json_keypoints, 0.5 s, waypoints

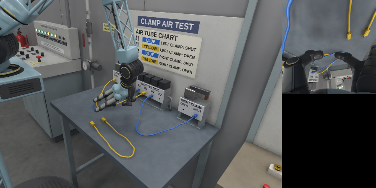R 507 -198 84, 10 46 -88, -92 38 9, 31, tips 0 -28 158, 30 125 157, 0 26 160, -30 125 157. Camera -48 -886 577, 66 62 -43, 70 -71 5
{"arm": {"points": [495.5, -253.4, 190.1, 530.9, -208.1, 81.7, 483.7, -188.7, 86.5], "thumb": [0.0, -28.2, 157.7], "index": [30.3, 125.1, 156.6], "middle": [0.0, 26.4, 160.0], "ring": [-30.3, 124.9, 156.9]}}

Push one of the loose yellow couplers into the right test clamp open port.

{"arm": {"points": [428.9, -242.1, 169.3, 447.3, -185.3, 62.0, 395.8, -186.8, 64.8], "thumb": [0.0, -28.6, 157.7], "index": [30.3, 125.4, 156.8], "middle": [0.0, 26.5, 159.9], "ring": [-30.3, 124.0, 157.2]}}
